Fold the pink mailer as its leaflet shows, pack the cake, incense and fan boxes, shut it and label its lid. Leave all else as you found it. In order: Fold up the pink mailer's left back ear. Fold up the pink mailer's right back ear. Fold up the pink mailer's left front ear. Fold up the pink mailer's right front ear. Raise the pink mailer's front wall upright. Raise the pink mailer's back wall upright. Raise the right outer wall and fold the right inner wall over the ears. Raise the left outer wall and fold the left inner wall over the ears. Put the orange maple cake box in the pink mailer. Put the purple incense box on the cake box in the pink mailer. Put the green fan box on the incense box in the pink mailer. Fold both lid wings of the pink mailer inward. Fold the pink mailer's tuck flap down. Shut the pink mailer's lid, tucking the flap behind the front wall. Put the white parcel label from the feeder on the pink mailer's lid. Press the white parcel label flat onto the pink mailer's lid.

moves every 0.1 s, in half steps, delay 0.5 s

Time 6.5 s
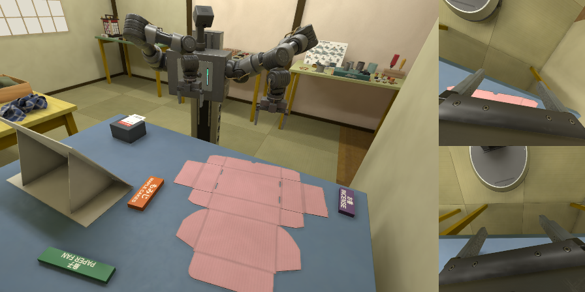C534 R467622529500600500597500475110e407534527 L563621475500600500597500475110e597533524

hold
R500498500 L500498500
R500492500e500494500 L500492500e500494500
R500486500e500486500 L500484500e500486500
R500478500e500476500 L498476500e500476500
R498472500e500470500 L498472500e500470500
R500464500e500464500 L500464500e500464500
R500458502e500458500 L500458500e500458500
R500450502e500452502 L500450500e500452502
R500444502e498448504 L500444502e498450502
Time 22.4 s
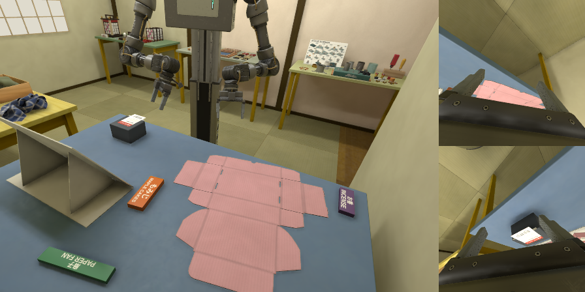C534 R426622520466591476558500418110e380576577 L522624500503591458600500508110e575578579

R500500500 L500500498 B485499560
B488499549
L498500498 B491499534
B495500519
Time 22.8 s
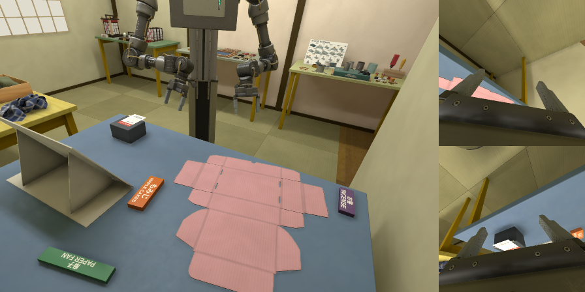C534 R447622519472591469574500433110e390576565 L546624520512591460596500529110e580578609

R498500498 L498500496 B499500509
R496500498 L498500496500502500500 B506500510
B512500520
R502502498 B520500534
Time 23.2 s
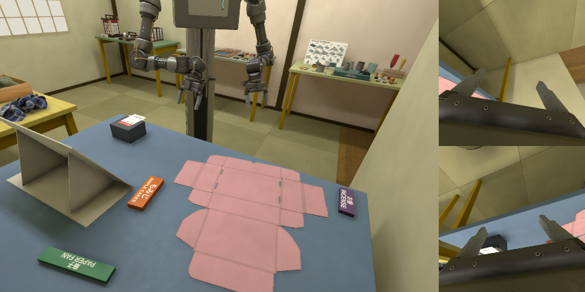C534 R464622522478591464585500447110e400576556 L562624540519591462589500546110e580578633

L504502498 B526501546
B532501557
R504500498 L504502500 B537502566
L502502500500498500500 B541502572
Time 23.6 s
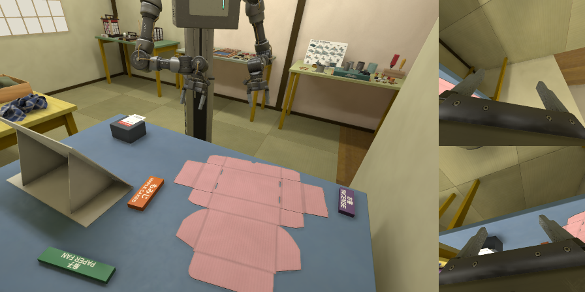C534 R468622522479591463587500451110e403576553 L564624544521591463587500550110e579578638

B544503578
R502500500 B546503581
B547504584
B546504582
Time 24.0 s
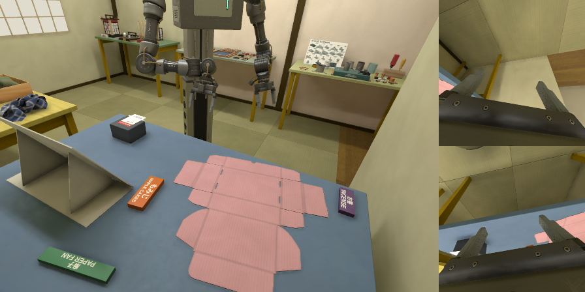C534 R484622512484591461592499462110e416576536 L577624546525591466580500559110e580578641

L500500502 B545503578
B543503573
B539503568
B533502560
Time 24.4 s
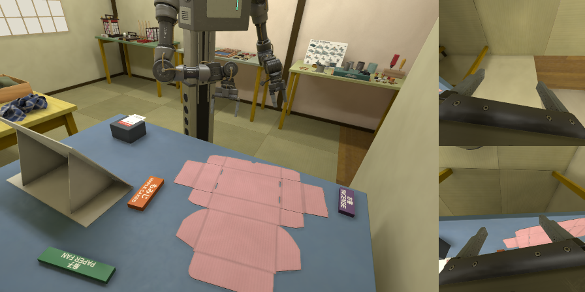C534 R516622500493591458598499482110e444576508 L599624554532591472565500576110e583577646

B528502549
R496498502 B523501539
L496498500 B516501527
L498498498 B508501513
